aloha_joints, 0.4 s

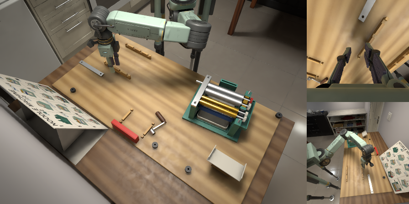R joints -16 112 77 106 65 96 -4, 559 -299 106, 0 1 -100, -100 1 0, 38. Torso joints 588. Base. Camera 1196 -12 795, -54 -9 -83, -12 99 -3
[-0.276, 1.957, 1.335, 1.849, 1.132, 1.684, -0.067, 0.31, 0.588, 0.000, 0.000, 0.000]

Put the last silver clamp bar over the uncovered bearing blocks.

[0.056, 1.918, 1.436, 1.685, 1.208, 1.661, 0.129, 0.31, 0.588, 0.000, 0.000, 0.000]
